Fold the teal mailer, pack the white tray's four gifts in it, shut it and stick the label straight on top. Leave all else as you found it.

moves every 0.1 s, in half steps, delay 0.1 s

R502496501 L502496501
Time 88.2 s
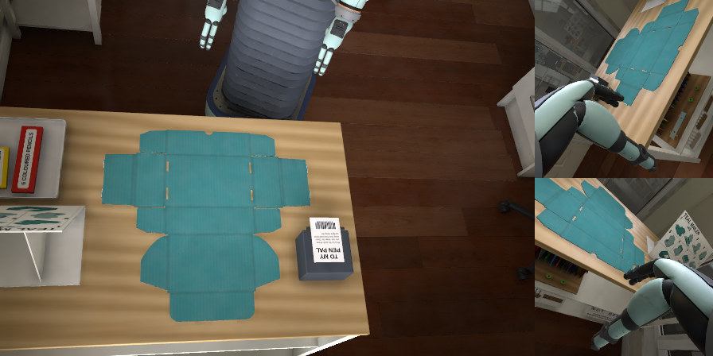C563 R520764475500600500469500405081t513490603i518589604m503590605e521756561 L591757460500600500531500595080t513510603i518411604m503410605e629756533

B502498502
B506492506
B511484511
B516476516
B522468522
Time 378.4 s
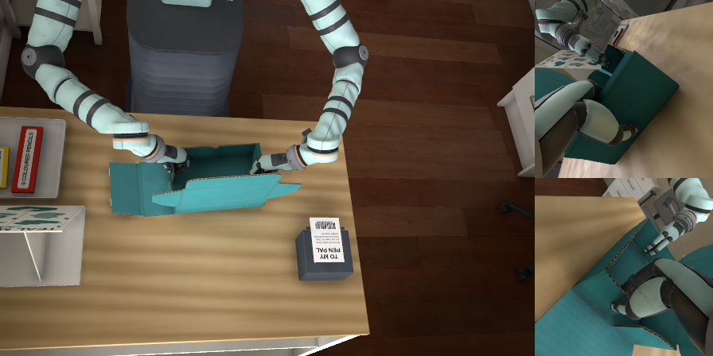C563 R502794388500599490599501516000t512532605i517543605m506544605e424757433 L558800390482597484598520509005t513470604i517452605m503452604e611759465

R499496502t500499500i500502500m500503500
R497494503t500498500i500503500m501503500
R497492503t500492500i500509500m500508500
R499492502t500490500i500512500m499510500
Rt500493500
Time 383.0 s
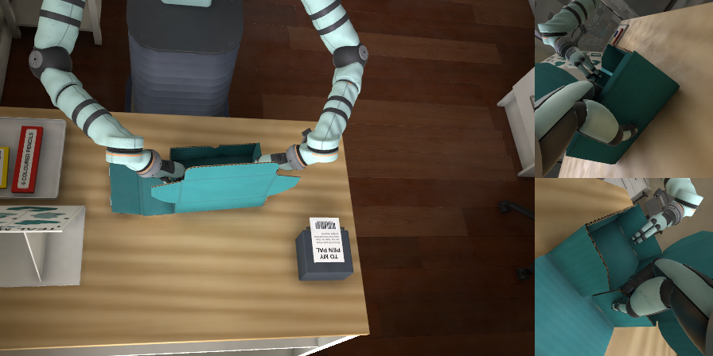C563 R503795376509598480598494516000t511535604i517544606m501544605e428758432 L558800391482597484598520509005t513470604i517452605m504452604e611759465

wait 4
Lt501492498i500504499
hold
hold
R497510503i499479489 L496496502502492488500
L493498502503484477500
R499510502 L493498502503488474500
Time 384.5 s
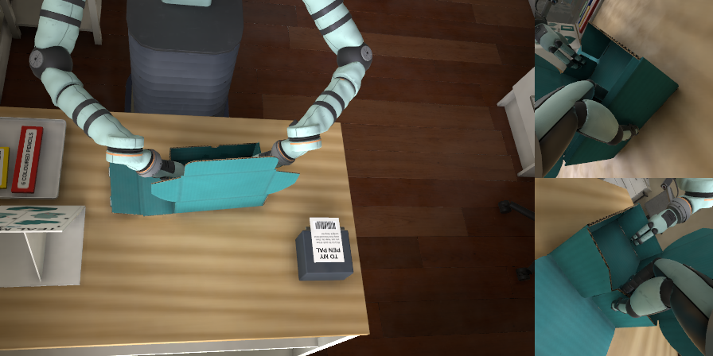C563 R503795377509598480598494516000t512535604i517544606m502544604e428758432 L557800391514598488598488516005t512471604i518453604m504453603e611753460

L496502499504500480500
L496504502504500483500
hold
L497502500500500497500
L497502500500500497500
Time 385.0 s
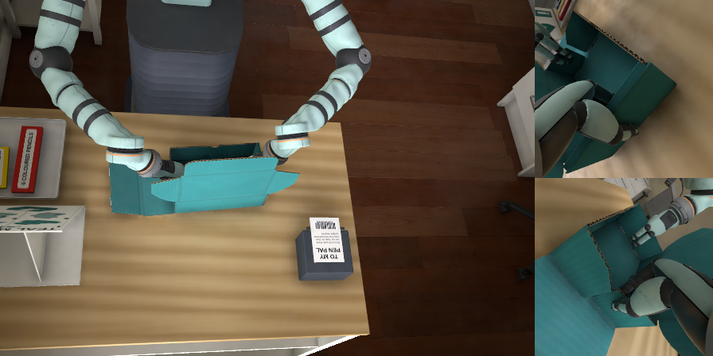C563 R503795377509598480598494516000t512535604i517544606m502544604e428758432 L557800391527596490595475516005t512471604i518453604m503453604e609750455

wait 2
R499504502t502516494i500489495m501496498
R499502502501500498500t499500500i500499500m500499500
R499500502t500499500i499501500m500501500
R499498502t500499500i499501500m500502500 L499502502
R499496502t500499499i499504500m500502499
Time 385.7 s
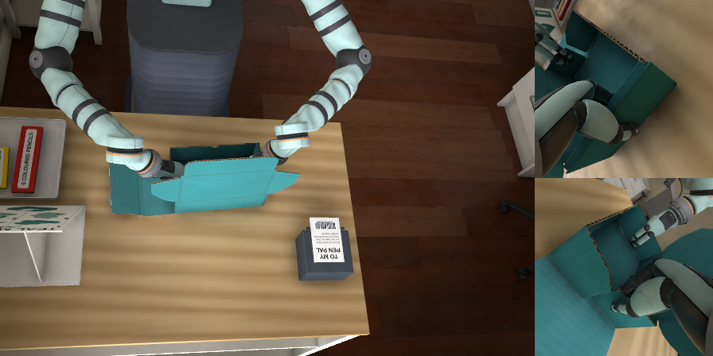C563 R503795377510598481598494516000t511532605i517545606m501545605e428758432 L557800391527596490595474516005t513471604i518453604m503453604e609750455

R499492502t500499500i500504500m500503500
Rt501493499i500512499m500508500
Rt501486499i501517498m501513501
Rt501488499i501515499m501510501
Rt501494500i501507500m502506501
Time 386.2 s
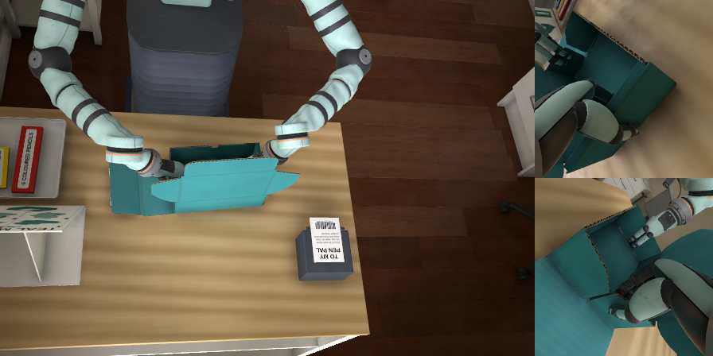C563 R503794377510598481598494516016t512525604i517553606m502554605e428758432 L557800391527596490595474516005t513471604i518452605m503453604e609750455

hold
hold
R498456512 L500500500500500510500
R504418524 L502498501496500520500
R529426537500500497500 L503498503495498525500
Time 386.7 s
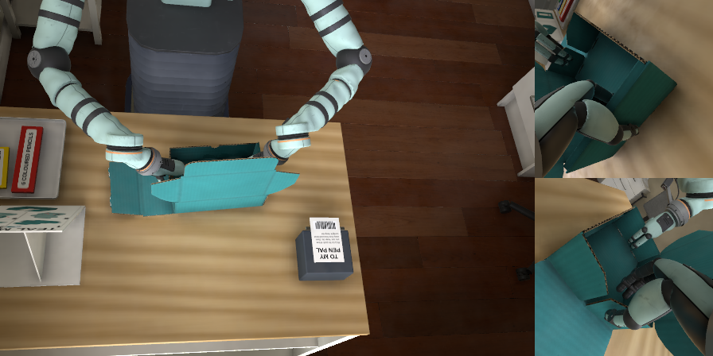C563 R503791378510598481598493516028t513519604i518560606m503559605e426757432 L557800391524597490596478515005t513471604i518453604m503453604e610750456

R557452550501500496500e519500495 L506498502496498527500
R574470555502500494500 L506496502496500527500
R579482555502500491500 L506496502496500527500
R581486556502500491500 L504498501496500527500
R581486556502500491500 L503498503495500525500
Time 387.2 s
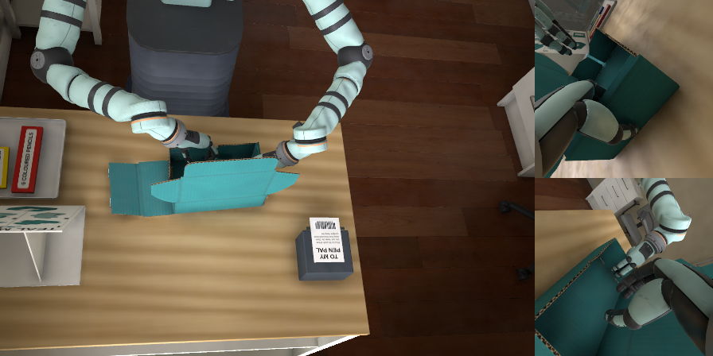C563 R519778390514597481598489516028t513519604i518560606m504559605e431756430 L557800391499599486599503516005t513470604i518452605m503452605e613755463

R579490555502498491500 L500496503496500515500
R576492549501498493500 L499496502
R566504533499500494500
R553516518
R545522508 Lt502492497m501505497
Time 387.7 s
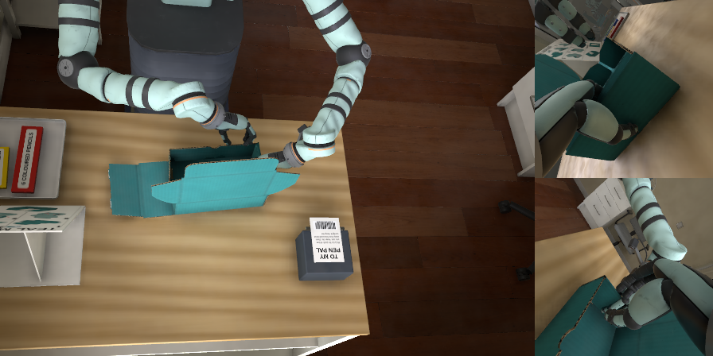C563 R541777403520596483597483516028t513519604i518560606m504559605e445758431 L557800391488598483598515516005t513469604i518451605m503451606e613758466

R539522506e531494497
R523512503e515488494
hold
hold
hold
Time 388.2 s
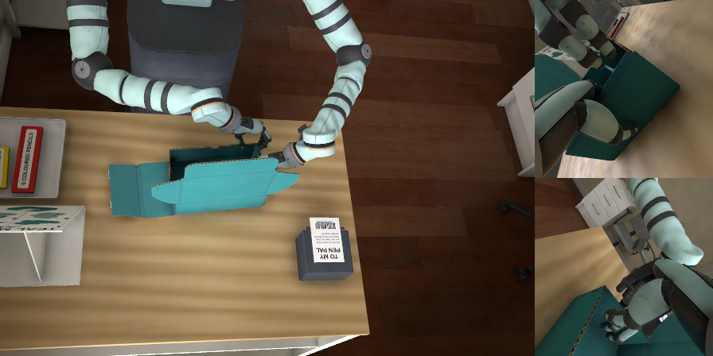C563 R549782404520596483597482516028t513519604i518560606m504559605e451757431 L557800390488598483598515516005t513469604i518451605m503451605e613758466

hold
hold
R494504498500498500500
R492508494500496500500
R495510496
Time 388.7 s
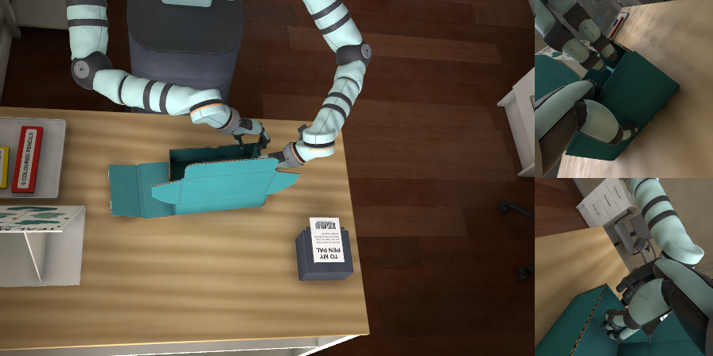C563 R549783404520596483597482517028t513519604i518560606m504559605e451757431 L557800391488598483598515516005t513469604i518451605m503451605e613758466

R497508500
R496506502
R497506503
R496510502i500499500
R496512502
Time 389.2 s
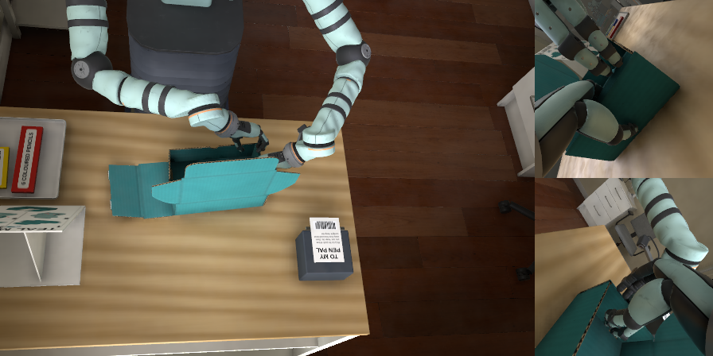C563 R548785403521596483597482518029t513519604i517561606m504559605e451758431 L557800391488598483598515516005t513469604i518451605m503451605e613758466

R496514502i500497500
R497516500
R496514499i501494499m500501500 L499496502
R494516501i501494499
Ri501493499m500502501
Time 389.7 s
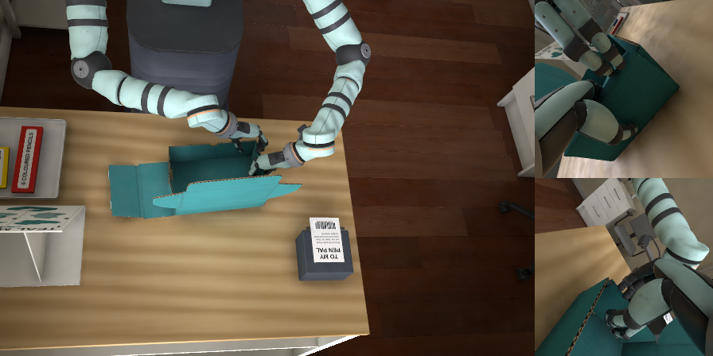C563 R548786403522596483597481518030t513519604i517564606m503558604e450759432 L557800391488598483598515516005t513469604i518451605m503451605e613758466

Ri501492499
Ri501491499
Ri501490499m500503502
Ri501489499
Ri501488499
R493508499t500502500i501495500m500501502
R483478496t500507499i500494499m500500501
R465448492500500503500i500494499m500499500 Lt502493498m500506497
R440450485502498504500t500507499i500495499m500497499
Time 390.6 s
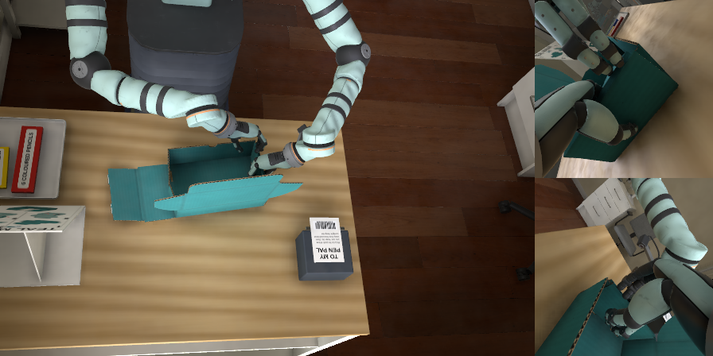C563 R547785403521596483597481517026t513521604i518561606m503559606e449758431 L557800391488598483598515516005t513469603i518451605m503452605e613758466

R415474477504498508500t500497501i500499501m500499500
R406486472504498511500
R405488471505498512500
R405490471505500512500t500498500
R406490472505500512500
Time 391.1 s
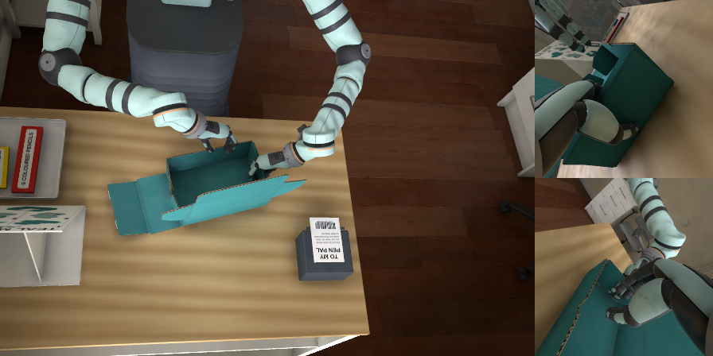C563 R525777396515598486598488518023t513522605i518558606m503557605e433752428 L557800391488598483598515516005t514469604i518451605m503453605e613758466

R406490472505498512500
R411496473505498512500e458484504 Lt499493498i500506498m501504498
R434518482502500510500i500500499
R464538491501500506500
R484528497
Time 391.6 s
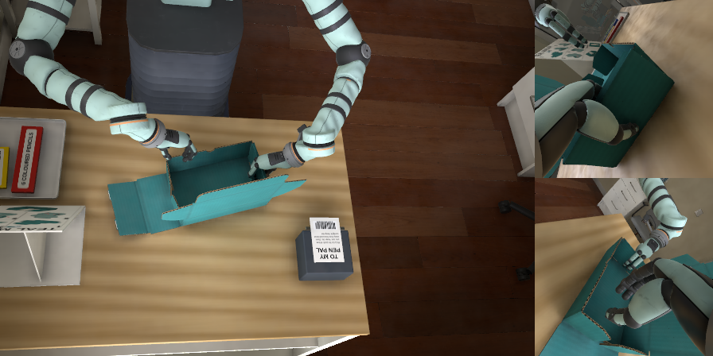C563 R502778389505599489598497518024t513521605i518558606m503557605e420748429 L557800391488598483598515516005t514469604i518451605m503453605e613758466

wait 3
Lt500488496i499509497m500506497
Lt501483494i499512496m500508496
Li499512495
Li499513495m501508496
Lt500483493
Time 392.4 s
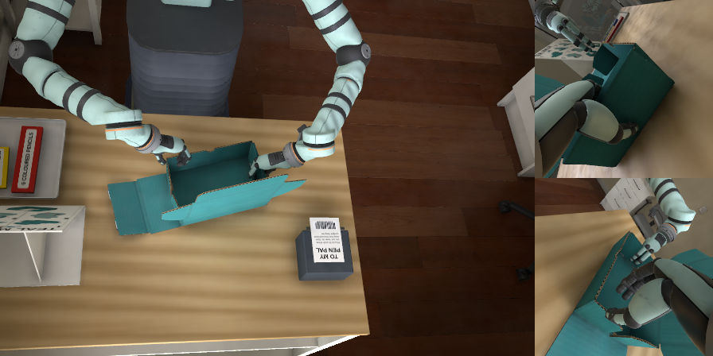C563 R500782388504599490598498518024t513521604i518558605m503557605e419749430 L557800391488598483598515516003t514469604i518451605m503453604e613758466

hold
R498498496500498500500
R501506470501484498500
R505514450503472497500
R504524464501480498500
R500532490
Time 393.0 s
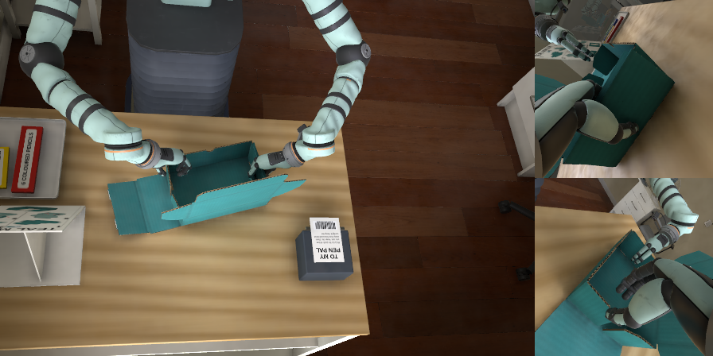C563 R501785381507599492595496531024t513521604i518558605m503557605e426748427 L557800391488598483598515516003t514468604i518451605m504453605e613758466

R497530503
R497522503
R499512502
hold
hold
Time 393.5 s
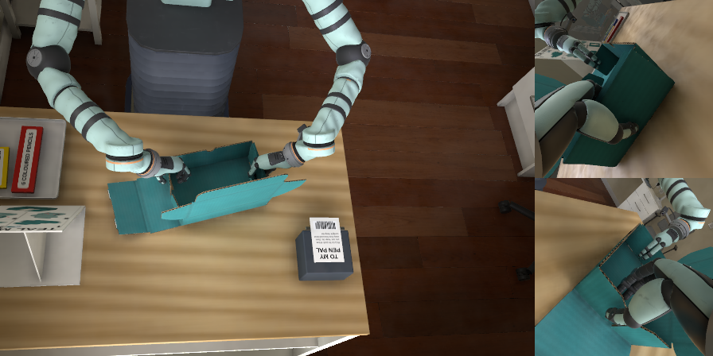C563 R501792380506599492595497532024t513521604i518558605m503557605e429751428 L557800391488598483598515516003t514468604i518451605m504453605e613758466

hold
R497498503t500503500i500499500m500497500
R497500503t500505500i500496500m500495500
Rt500505500m500494500
Rt500504500i500496500m500494500
Rt500504500i500496500m500494500
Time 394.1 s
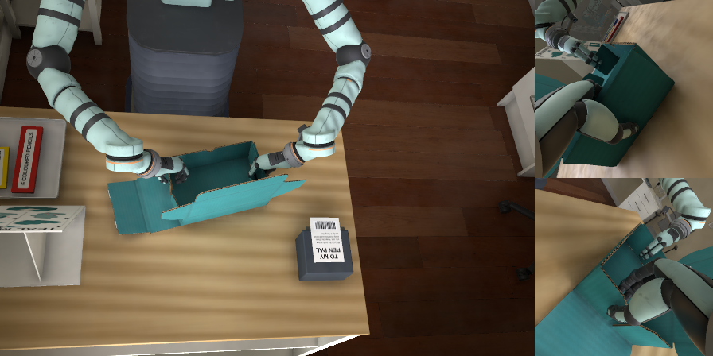C563 R501792380506599492595497532015t513526604i518554605m503552606e429751428 L557800391488598483598515516003t514468604i518451605m504453605e613758466

Rt500504500i500496500m500494500
Rt500504500i500496500m500494499
Rt500505500i500496500m500494499
Rt500505500i500496500m500496500
Rt499500500i500496500m500500501
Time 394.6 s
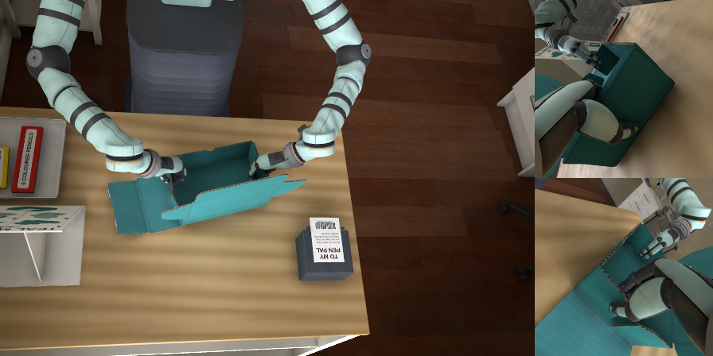C563 R501792380506599492595497532003t513531605i518548605m503544605e429751428 L557800391488598483598515516003t514468604i518451605m504453605e613758466

R499498502i500495500m500501499
Rt500500499i500495500m500500499
Rt501509497i500497498m500496498
Rt502520492i499491495m500492497
Rt503529486i499486491m501490495
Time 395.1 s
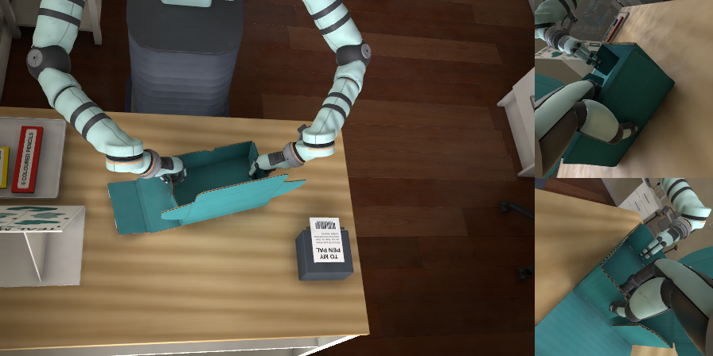C563 R501792380506599492595497532000t513532604i518544605m503543605e429751428 L557800391488598483598515516003t514468604i518451605m504453605e613758466

Rt503529486i499484492m501489495
Rm501489494
R502500501499500502500t503527486
R504502498497500503500
R503504497499500504500
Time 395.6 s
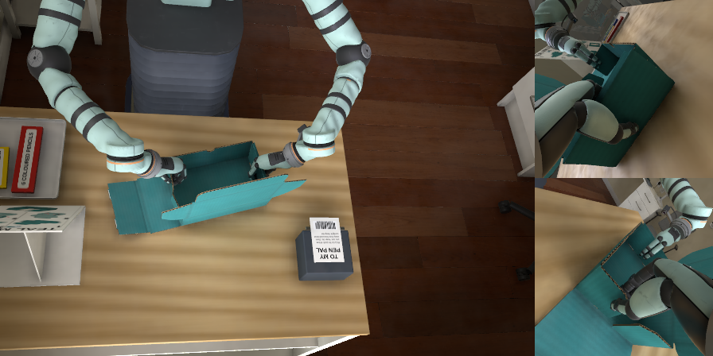C563 R501792380506599491595497532000t513534604i516543604m503543605e429751428 L557800391488598483598515516003t514469604i518452605m504453605e613758466

R503508497499500504500
R501512496
R501512496
R501510498497500503500
R499508502499500504500 Lt499484493m500509495
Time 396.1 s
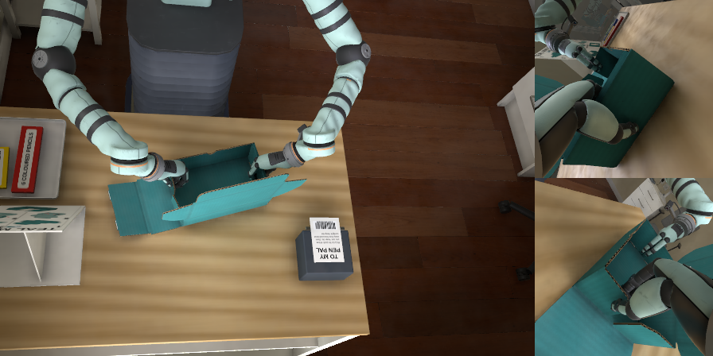C563 R502794379503599490595500532000t512533604i516543604m503543605e432751427 L557800391488598483598515516003t514469604i518452605m504453605e613758466

hold
R499506502t505527486i500486492m502488493
hold
hold
R499502502t503520491i499491495m503491495
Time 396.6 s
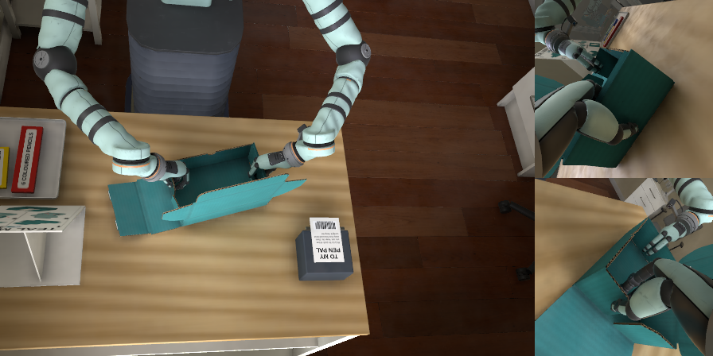C563 R502794378502600490595502532000t512533604i518542604m501543605e433750427 L557800391488598483598515516003t513469604i518452605m503453604e613758466

R499500502t501506498i499497499m501498499
R499498502t500499500i500501500m500501500
Rt500499500i500501500m499501500
R499496502t500499500i500502500m500502500
R497494503t500499500i500502500m500503500
R497494503t500495500i500507501m500508500
Rt501489500i500513501m500513500
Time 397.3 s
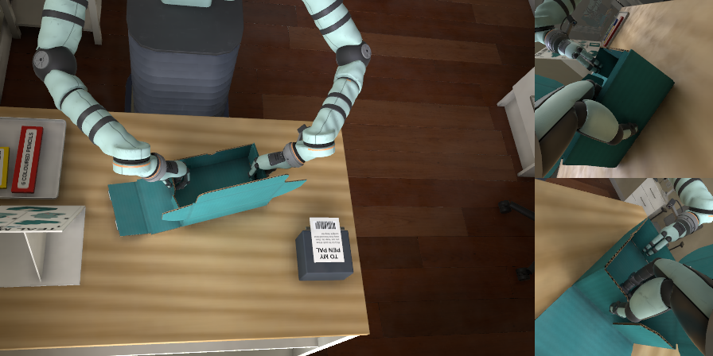C563 R502794378502600490595502532003t512530605i517545604m501546606e432750427 L557800390488598483598515516003t513469604i518452605m503453604e613758466

R499496502t501492500i500510501m501510500
Rm502506500
hold
Ri500501500
hold
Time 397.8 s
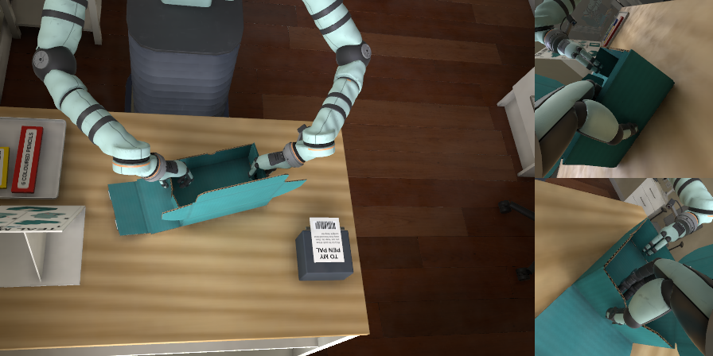C563 R502794378502600490595502532023t513521605i517557605m503558605e432750427 L557800391488598483598515516003t513469604i518452605m503453604e613758466

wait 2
R497498495498500496500
R497496485495500493500
R503494471492498491500
R509492461489500488500
R512494458490500490500
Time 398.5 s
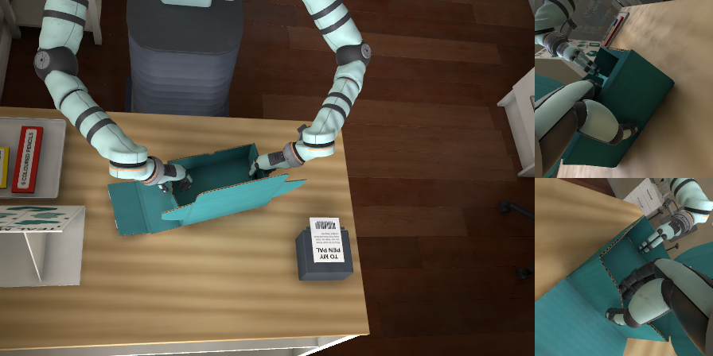C563 R503793374506599487594498533024t513521605i517557605m503558605e434750426 L557800391488598483598515516003t513469604i518452605m503453604e613758466

R511496462494500495500
R508496478
hold
hold
R497496503498500499500
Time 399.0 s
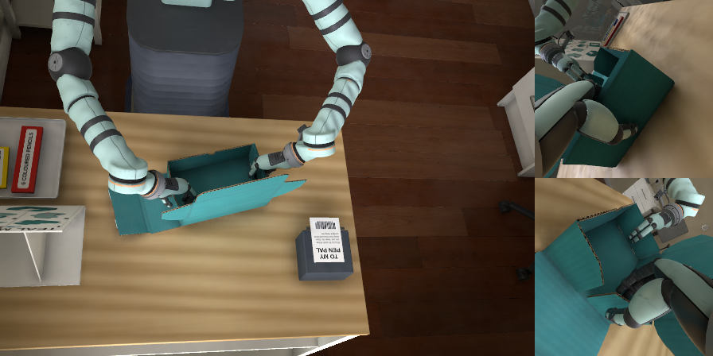C563 R506793366511598483594495533024t513521605i517557605m503558605e441747424 L557800390488598483598515516003t513469604i518452605m503453604e613758466

hold
hold
R496496505t500503500i500498500m500497500
R495496506500502500500t500506500i500496500m500494500
Ri500496500
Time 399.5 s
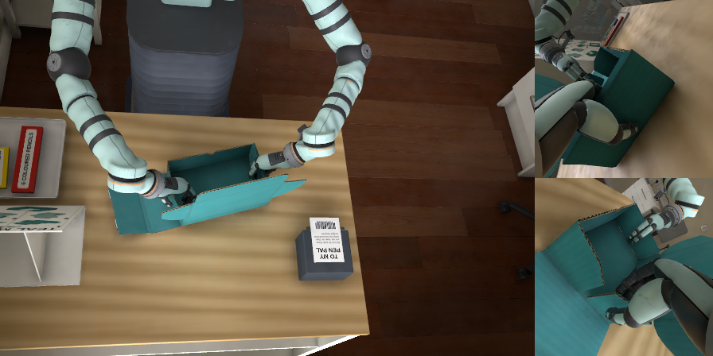C563 R505793366511598483594495533021t513522605i517556605m503557606e441748425 L557800391488598483598515516003t513469604i518452605m503453604e613758466

Rt500505500i500496500m500494500
Rt500505500i500496500m500494500
Rt500505500i500496500m500494500 Lt499484494i499513494m501508496
Rt500505500i500495500m500494500
Rt500505500i500495500m500494500
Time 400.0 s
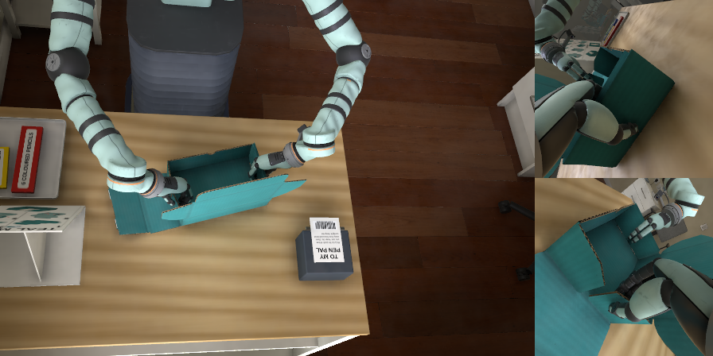C563 R505793366511598483595495532004t513531605i517549605m503546606e440748425 L557800391488598483598515516003t513469604i518452605m504453604e613758466

Rt500505500i500495500
R499498504t500500499i500495500m500499499
R498502506t500504498i500498499m501496498
R498506506t501516494i500493496m501492496
R498506509t503526489i499487493m501490495
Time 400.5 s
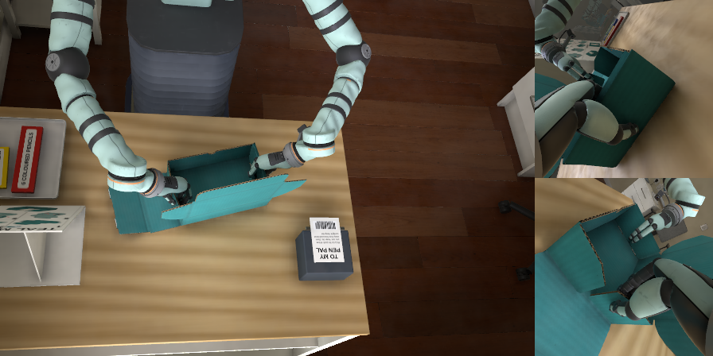C563 R505793367511598483595495532000t512532604i517544605m503545606e440748425 L557800391488598483598515516004t513469604i518452605m504454604e613758466

R498508509t505530485i499484492m501488494
R498510509
R498512509i500483491
R498514506
R497512503
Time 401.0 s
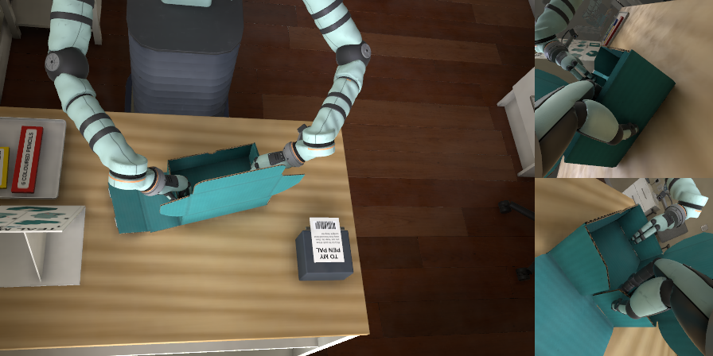C563 R506795368512598482594495532000t512534604i518544604m501543605e439750426 L557800391488598483598515516004t513469604i518452605m504454604e613758466

hold
hold
L496496502502492491500
L495496503505482481500t500478491i499515493m500509495
L494498501506484477500t500477490i499515493m500510494
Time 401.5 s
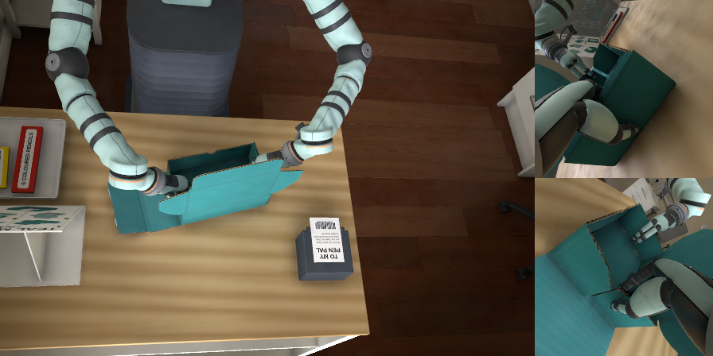C563 R506795368512598482594495532000t512534604i519543604m501543605e439750426 L557800391496599485597507523003t513469604i518453605m505453604e614756466

L494500501506490474500t501477490i499516493
L494500501506492474500
L494502501508492475500t501476489i498514493
L497504500508494475500t501475489i496512495
L497504500508498478500
